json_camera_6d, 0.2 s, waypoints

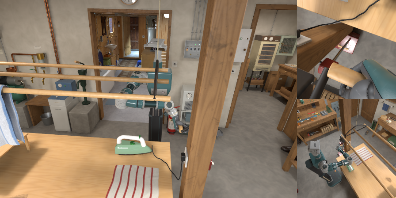R 273 214 1179, 87 40 -29, -26 87 43, 0, tips 18 42 125, 22 50 120, 6 36 97, -10 31 91, -19 33 83. Camera 939, 2 -91 -42
{"arm": {"position": [0.273, 0.214, 1.179], "rotation": [-0.424, 0.295, -0.856, -0.256, 0.868, 0.426], "gripper": 0.000, "thumb": [0.018, 0.042, 0.125], "index": [0.022, 0.050, 0.120], "middle": [0.006, 0.036, 0.097], "ring": [-0.010, 0.031, 0.091], "little": [-0.019, 0.033, 0.083]}}

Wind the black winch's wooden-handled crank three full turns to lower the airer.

{"arm": {"position": [0.323, 0.243, 1.192], "rotation": [-0.426, 0.298, -0.854, -0.264, 0.862, 0.432], "gripper": 0.000, "thumb": [0.020, 0.065, 0.115], "index": [0.020, 0.040, 0.116], "middle": [0.006, 0.034, 0.096], "ring": [-0.010, 0.032, 0.090], "little": [-0.018, 0.034, 0.083]}}
